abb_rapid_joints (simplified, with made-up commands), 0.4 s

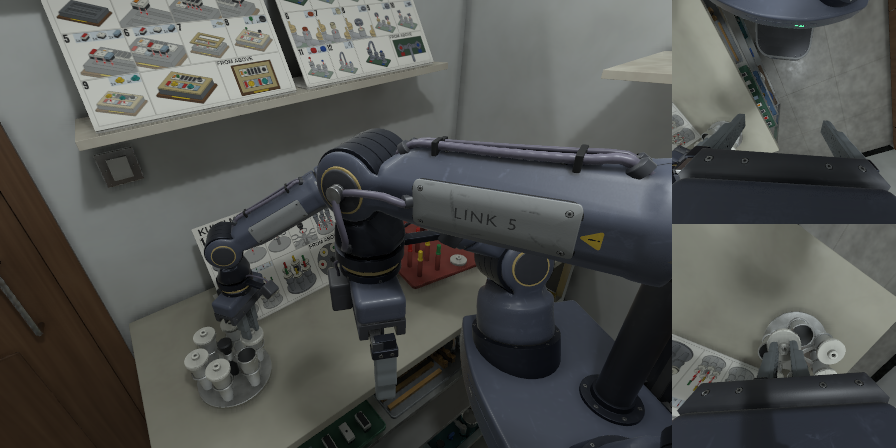R joints -1 49 -5 65 -18 67 34, 602 -249 151, 0 0 -100, 49 87 0, 16. L joints -41 20 0 86 -15 88 43, 377 25 376, 0 0 -100, 0 100 0, 110. Torso joints 586. Base. Camera 424 317 727, -5 -86 -51, -99 11 -9
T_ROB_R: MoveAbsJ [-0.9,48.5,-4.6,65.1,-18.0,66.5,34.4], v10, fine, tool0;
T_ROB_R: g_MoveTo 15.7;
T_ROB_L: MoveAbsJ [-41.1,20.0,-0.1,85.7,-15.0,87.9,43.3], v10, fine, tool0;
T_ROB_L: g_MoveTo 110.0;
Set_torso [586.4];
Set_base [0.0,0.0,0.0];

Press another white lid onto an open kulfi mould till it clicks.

T_ROB_R: MoveAbsJ [-2.6,52.1,-4.6,62.2,-17.9,66.5,36.3], v80, fine, tool0;
T_ROB_R: g_MoveTo 0.1;
T_ROB_L: MoveAbsJ [-41.1,20.0,-0.1,85.6,-15.0,87.9,43.3], v10, fine, tool0;
